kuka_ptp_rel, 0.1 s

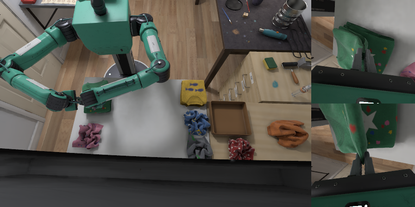R joints 98 40 -92 98 -59 103 -29, 512 -178 130, -44 4 -90, 90 3 -44, 7. L joints 99 13 -93 85 125 -94 -16, 507 -40 132, -44 -6 -90, 90 1 -44, 7. Torso joints 478. Base. Camera 905 272 970, -37 1 -93, 6 100 -1

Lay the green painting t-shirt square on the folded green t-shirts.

R: PTP_REL {A1 -0.62, A2 -0.50, A3 -0.19, A4 -1.40, A5 -0.22, A6 0.20, A7 -0.95}
R: GRIP(6.5)
L: PTP_REL {A1 -0.56, A2 -0.24, A3 -0.16, A4 -1.05, A5 -0.16, A6 -0.24, A7 -0.65}
L: GRIP(7.5)
